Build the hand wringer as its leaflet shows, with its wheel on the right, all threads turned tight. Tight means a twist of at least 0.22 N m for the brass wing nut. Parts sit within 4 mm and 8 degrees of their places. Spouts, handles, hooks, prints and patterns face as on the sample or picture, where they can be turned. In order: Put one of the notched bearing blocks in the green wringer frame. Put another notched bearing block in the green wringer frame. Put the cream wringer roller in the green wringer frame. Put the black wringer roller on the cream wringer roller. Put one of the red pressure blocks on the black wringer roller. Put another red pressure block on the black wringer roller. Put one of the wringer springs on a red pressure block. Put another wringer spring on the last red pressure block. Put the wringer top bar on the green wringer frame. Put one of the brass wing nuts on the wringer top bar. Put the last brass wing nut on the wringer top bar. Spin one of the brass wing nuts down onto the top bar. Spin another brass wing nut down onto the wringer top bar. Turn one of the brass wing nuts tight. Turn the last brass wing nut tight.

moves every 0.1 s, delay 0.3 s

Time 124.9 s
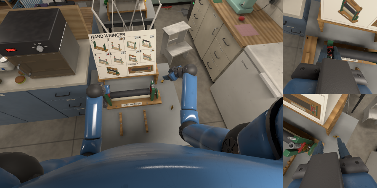C562 R546683388465581547570489571049e558647282 L442683358493584554599500513021e447651248 E493562

L500504499500501500500
hold
hold
L500501500500500500518
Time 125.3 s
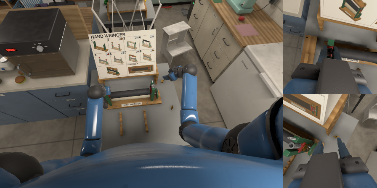C562 R546683388465581547570489571049e558647282 L442686358493584554599500513021e448651247 E493562

hold
hold
hold
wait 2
L500499500
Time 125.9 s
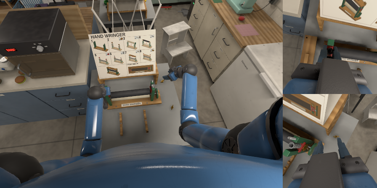C562 R546683388465581547570489571049e558647282 L442686358493584555599500513022e447651247 E493562

hold
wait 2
L500495497500500500505
L501490493
L502482488
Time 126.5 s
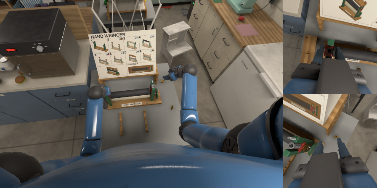C562 R546683388465581547570489571049e558647282 L442686358493584554599500513039e447651247 E493562

L501474482
L494471475
L486476470499500500500
L479496469498499500500
